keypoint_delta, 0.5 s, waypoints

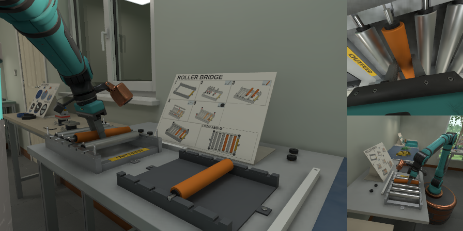R -255 189 743, 19 96 20, -74 0 67, 32. Camera 248, 0 16 99, 100 1 0

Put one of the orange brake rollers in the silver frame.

R495515494486496532532496490
